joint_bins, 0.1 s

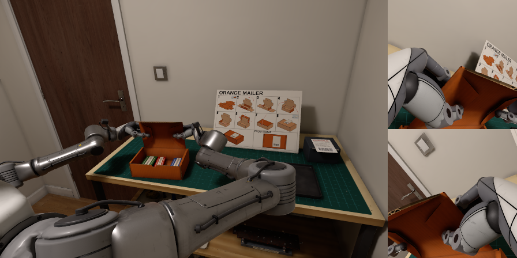R joints 63 54 -74 89 42 5 112, 777 -77 997, 1 95 -31, 99 2 10, 5, tips 17 40 133, 25 60 134, 7 61 134, -11 64 130. L joints 47 42 -44 97 47 -21 90, 768 55 998, 11 -94 -31, -99 -8 -10, 6, tips 16 -35 132, 25 -56 133, 6 -57 133, -11 -66 131. Torso joints 656. Base. Camera -43 -444 1419, 86 30 -41, 29 -95 -7

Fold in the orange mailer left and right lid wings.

128 128 128 128 128 128 128 0 128 128 128 128 128 128 128 128 128 128 128 128 128 128 128 128 128 128 128 0 128 128 128 128 129 128 128 129 128 128 128 128 128 128 128 128
